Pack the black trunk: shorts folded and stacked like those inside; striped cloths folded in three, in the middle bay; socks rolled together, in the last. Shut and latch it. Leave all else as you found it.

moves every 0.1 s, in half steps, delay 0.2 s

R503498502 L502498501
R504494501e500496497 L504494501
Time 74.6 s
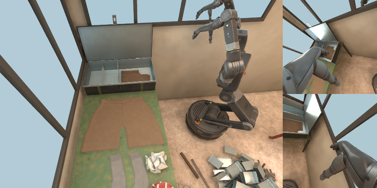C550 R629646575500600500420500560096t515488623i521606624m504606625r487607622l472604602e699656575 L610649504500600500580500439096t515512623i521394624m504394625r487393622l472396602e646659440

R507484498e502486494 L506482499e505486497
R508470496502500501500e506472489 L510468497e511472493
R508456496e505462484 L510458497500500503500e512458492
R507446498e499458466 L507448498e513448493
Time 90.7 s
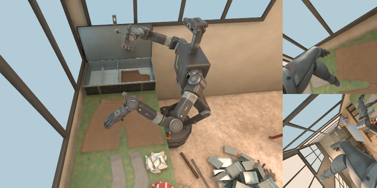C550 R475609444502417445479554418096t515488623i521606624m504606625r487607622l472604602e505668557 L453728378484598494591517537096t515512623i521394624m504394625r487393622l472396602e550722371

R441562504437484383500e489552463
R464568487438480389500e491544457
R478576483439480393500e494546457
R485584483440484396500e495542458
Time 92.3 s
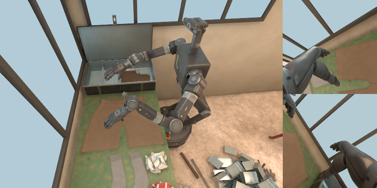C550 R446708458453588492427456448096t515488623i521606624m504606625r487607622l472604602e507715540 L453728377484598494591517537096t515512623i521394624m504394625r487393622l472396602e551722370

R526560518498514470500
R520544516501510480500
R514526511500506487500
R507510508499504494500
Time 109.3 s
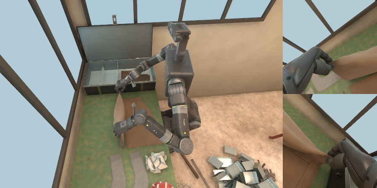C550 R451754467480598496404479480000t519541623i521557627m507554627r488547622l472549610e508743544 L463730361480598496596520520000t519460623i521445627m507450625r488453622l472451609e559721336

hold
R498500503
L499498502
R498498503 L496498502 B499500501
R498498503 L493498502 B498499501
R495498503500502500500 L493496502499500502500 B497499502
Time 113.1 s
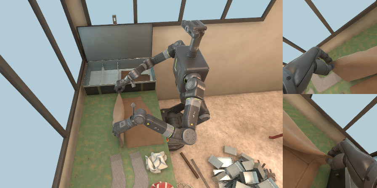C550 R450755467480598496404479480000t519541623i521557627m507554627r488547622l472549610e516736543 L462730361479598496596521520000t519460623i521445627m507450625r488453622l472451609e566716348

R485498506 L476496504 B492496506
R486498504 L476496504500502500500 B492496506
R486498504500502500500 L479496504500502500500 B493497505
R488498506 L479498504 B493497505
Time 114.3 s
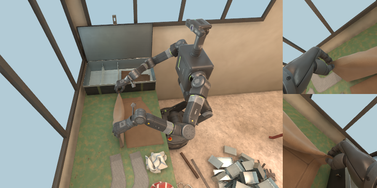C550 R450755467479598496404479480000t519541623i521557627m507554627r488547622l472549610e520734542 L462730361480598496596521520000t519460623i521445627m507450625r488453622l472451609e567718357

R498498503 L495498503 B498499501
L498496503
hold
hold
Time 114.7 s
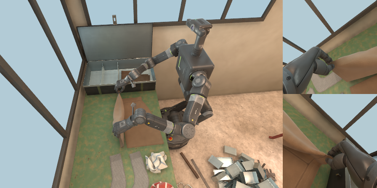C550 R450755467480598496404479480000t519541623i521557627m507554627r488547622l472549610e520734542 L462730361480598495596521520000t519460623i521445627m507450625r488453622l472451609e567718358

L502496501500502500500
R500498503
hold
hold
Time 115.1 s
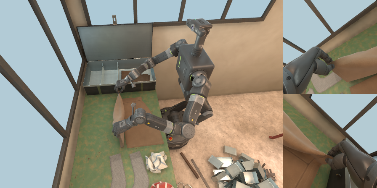C550 R450755467479598496404479480000t519541623i521557627m507554627r488547622l472549610e520734542 L461730361480598496596521520000t519460623i521445627m507450625r488453622l472451609e566718359

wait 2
Re493490505
Re481468518
Re469448526
R502496501e466440527
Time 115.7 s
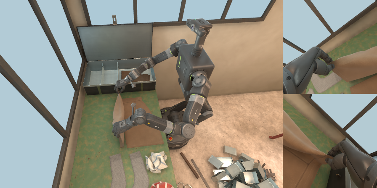C550 R450755467480598496404479480000t519541623i521557627m507554627r488547622l472549610e520733542 L461730361480598496596521519000t519460623i521445627m507450625r488453622l472451609e566718359

Re469438524
Re471434520
Re473432514
Re477432510
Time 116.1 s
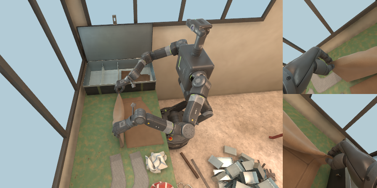C550 R450755467479598496404479480000t519541623i521557627m507554627r488547622l472549610e514722547 L461730361480598496596521519000t519460623i521445627m507450625r488453622l472451609e566718359

Re478430505
Re482430501
Re487446500
hold
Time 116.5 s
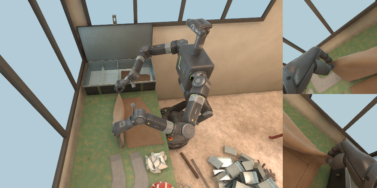C550 R450755467479598496404479480000t519541623i521557627m507554627r488547622l472549610e509708550 L461730361480598496596521519000t519460623i521445627m507450625r488453622l472451609e567718359

hold
hold
hold
hold
hold
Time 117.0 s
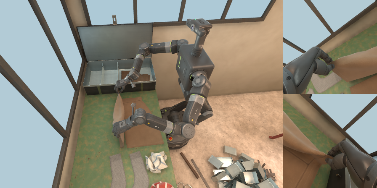C550 R450755467480598496404479480000t519541623i521557627m507554627r488547622l472549610e507701550 L461730361480598496596521519000t519460623i521445627m507450625r488453622l472451609e567718359

hold
R510498503 L515498504
R519498505499500502500 L532498505
R533498506499502502500e501500508 L551498507499502502500
R542500505500502503500e501500508 L562498509499502504500
R545502505500502503500e502504507 L567500510
R542504505499502504500e504508508 L565500508500502503500
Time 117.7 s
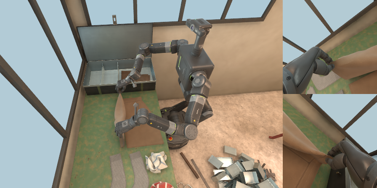C550 R453755467479598496404479481000t519541623i521557627m507554627r488547622l472549610e507702551 L467730361479598496596521519000t519460623i521445627m507450625r488453622l472451609e572718356

R538504507498504503500 L563502507
R538506507 L565506508500502503500
R536508506500502503500 L563510507499502504500
R536508503 L563512507499502504500
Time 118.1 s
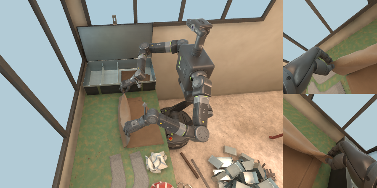C550 R462756468476597495405476483000t519541623i521557627m507554627r488547622l472549610e508703553 L480731363477597495595524518000t519460623i521445627m507450625r488453622l472451609e587715351

R530510504500502503500 L553514507500502503500e567422480
R523508503 L541514507500502503500e548434487
R518508504499500502500 L531516509500502503500e538476497
R519508502499500504500 L534518509500502503500e538542513
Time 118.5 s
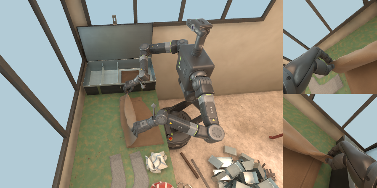C550 R469758468475597496405474484000t519541623i521557627m507554627r488547622l472549610e509706554 L492734364473596495595527516000t519460623i521445627m507450625r488453622l472451609e602703346

R525514504499502504500 L545526508500500503500e550586527
R529516502499502504500 L555534505499500504500e561592536
R529518505499502504500 L555538505498502506500
R526518506499502504500 L551538507
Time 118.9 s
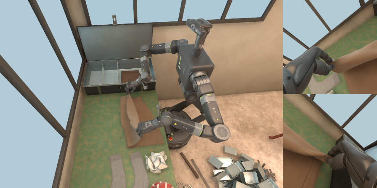C550 R472760469472596496405472485000t519541623i521557627m507554627r488547622l472549610e509708554 L498738365471596496594529515000t519460623i521445627m507450625r488453622l472451609e611708348

R525520504499502504500 L545540508499502504500
R520522503499502504500e503514492 L543546506499502504500
R520522503499502504500e503514490 L543550506499502504500
R520522503499504504500e505516491 L541550507499504504500
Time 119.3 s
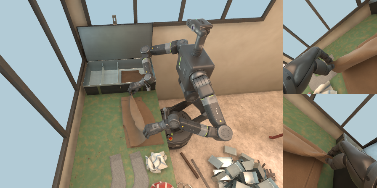C550 R478764469469595495406469486000t519541623i521557627m507554627r488547622l472549610e511712554 L509746366467594495593533514000t519460623i521445627m507450625r488453622l472451609e623721356

R520524503 L539550506498504506500
R516522502500502503500 L537552504498502506500
R515524504500502503500 L536554506499500507500
R513524503499500504500 L535552507499500507500
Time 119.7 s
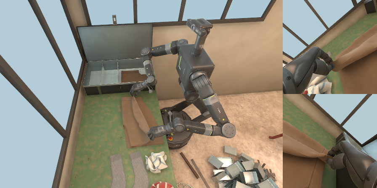C550 R482769470467594495407466488000t519541623i521557627m507554627r488547622l472549610e511715552 L517757367464593495592537512000t519460623i521445627m507450625r488453622l472451609e635726364

R514524501499500504500 L533554506499500507500
R512522502499500504500 L531550506499500507500
R509518502 L523540503
R505512504 L516528502500500503500
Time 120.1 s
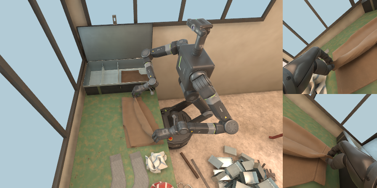C550 R485774470464593496407464488000t519541623i521557627m507554627r488547622l472549610e513719551 L525768368459591495590541511000t519460623i521445627m507450625r488453622l472451609e644730373

R500506503
R499502502 L502504501
hold
L499498502
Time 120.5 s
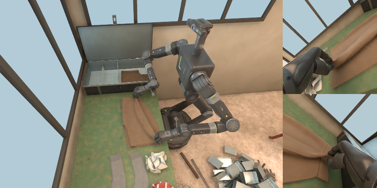C550 R486777470463593495408463489000t519541623i521557627m507554627r488547622l472549610e514721551 L528774368456590495589544511000t519460623i521445627m507450625r488453622l472451609e648730377

hold
R500502503 L500502503
R500504503 L503508502
R503506502 L506512502
R502506501e498500496 L506512502
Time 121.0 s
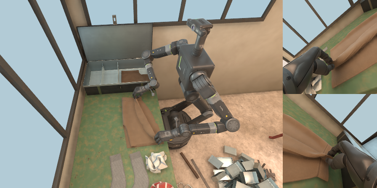C550 R486777470463593495408463489000t519541623i521557627m507554627r488547622l472549610e514721551 L528775368456590495589544511000t519460623i521445627m507450625r488453622l472451609e648730377

R503508502e498500496 L506512502
R502506501 L506512502
R502504501 L503508502
hold
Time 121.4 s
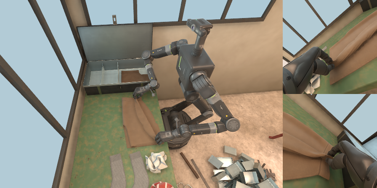C550 R487779470463593496408463489000t519541623i521557627m507554627r488547622l472549610e514722550 L530778368456590495589544511000t519460623i521445627m507450625r488453622l472451609e648731378

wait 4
L500500500
hold
L497500500
hold
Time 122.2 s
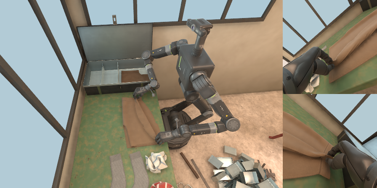C550 R487779470463593495408463489000t519541623i521557627m507554627r488547622l472549610e514722550 L530779368456590495589544511000t519460623i521445627m507450625r488453622l472451609e649731378

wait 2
Rt501531484i498476489m498488493r500501500l500501500 L500498503t501468483i498523489m498510494r500499500l500499500
R500498503t499513494i499491496m498500497r499512501l498511502 L502496501t499486493i499506497m497498499r499488501l498489502
R503496502t497486501i500514500m498515499r498530502l498524501 L502496501t496513501i500486500m498480501r499478501l498476502
R503494502t496472502i499520499m500526500r499527500l501526500 L502494501t496527502i501478500m498475501r499471500l501470500
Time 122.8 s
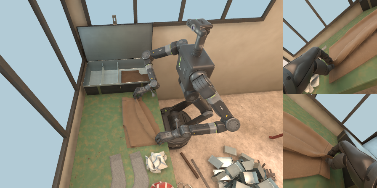C550 R487779470463593495408463489000t519541623i522557627m506555627r488547622l472549610e514722550 L530779368456590495589544511000t519460623i521445627m508450625r488453622l472451609e649731378

R502494501t497469501i500520498m500523499r501517499l501518499 L503494502t497531502i500481499m498480500r501480499
R500494503t499482500i500512498m500512499r502508498l501510499 L503494502t499518500i500486499m499487499r501488499
R503494502t500495500i500505500l501506499 L503494502t500505499i499494499l501497499
R503494502m500499500l501504499 L503492502i500497500
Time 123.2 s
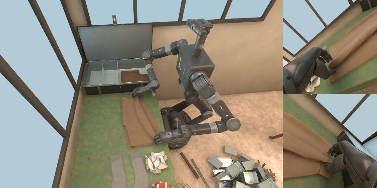C550 R488778470463593495408463489044t515518625i521576626m504578626r486576623l472576611e514722551 L531778368456590495589544511041t515482625i522426626m505426626r487424622l472420610e649730378

R503494502m500499500r500501500 L503494502
R503496502 L503494502
R503496502 L502494501
R502496501 L502492501
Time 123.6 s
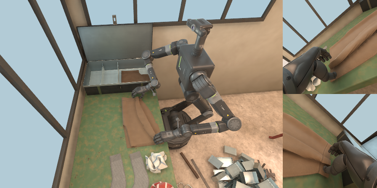C550 R489777470463593495408463489053t515513624i521581626m504580625r488580622l472582609e514722551 L532777368457590495589544511052t515487624i521420626m504420625r487419622l473418609e650729378

R502494501 L503494502
R503494502 L503494502
R503494502
L500496503
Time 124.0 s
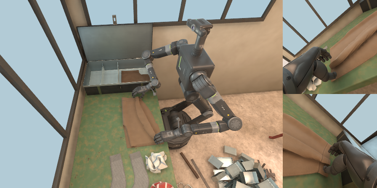C550 R489776470463593496408463489053t515513625i521581626m504580625r488581622l472583609e514722551 L533776368456590495589544511052t515487624i521419626m504420625r487419622l473417609e651728378

L500496503
hold
hold
hold
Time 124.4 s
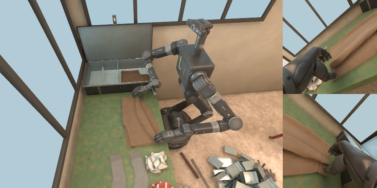C550 R490776471463593496408463489053t515513625i521581626m504580625r488581622l472583609e514722551 L533775369456590495589544511052t515487624i521419626m504420625r487419622l473417609e652728378

hold
R498488496500496497500t500503500i500497500m500498500r500497500l500498500 L493488505498502496500t500497501i500503500m500503500r500503500l500502500
R497476490501490493500t500509500i500492500m500492500r500492500l500492500 L485474509499506492500t500491501i500508500m500508500r500509500l500508500
R497464482503484490500t500512500i500488500m500488500r500488500l500489500e485464503 L476462514501510486500t500488500i500512500m500512500r500512500l500511500
R494462475503482487500t500511500i500487500m500488500r500488500l500489500e483458499 L471462518503512480500t500488500i500513500m500512500r500513500l500511500
R495472468502482484500t500511500i500487500m500488500r500487500l500488500 L466472524502514478500t500489500i500513500m500512500r500512500l500511500
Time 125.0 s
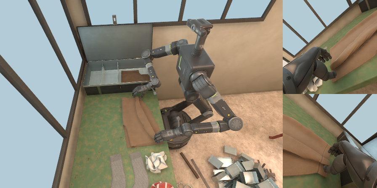C550 R490774469465594495408465486046t515516625i521577626m504577625r488577622l472579609e513720552 L532773369459591495590542510046t515484625i521423626m504423625r487423622l473421609e650727376

R496486463504482482500t500510500i500493500m500495500r500494500l500495500 L462486529501514480500t500490500i500506500m500505500r500506500l500505500
R494496457505484484500t500504500i500495500m500495500r500495500l501494500 L457496532499512482500t500496500i500505500m500505500r500504499l500505500
R492498453504486485500t500504500m500497500 L454498535499512482500t500499499i500503499m500501499l500504500
R493500448504486485500t500505499i500495499l500497500 L450500537499512482500t500495498i500505498m500503499
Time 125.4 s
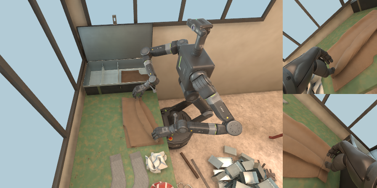C550 R490768463476597493407475473017t515530625i521562626m504563625r488562622l472565609e510713550 L526768374472596500596528501016t515469625i521438626m504438625r487438622l472434609e640720364

R493502448505486484500t500502500i500499500e491484457 L450500537498512483500t500498500i500501500m500501500r500501500
R492502453505486484500e492482455 L454500535498512483500t500496499i500501500
R491504457506488487500i500502500 L459504532498512483500t501492498i500504499m500502500
R491514463504490488500 L463514527500512484500t500501500i500499500m500501500
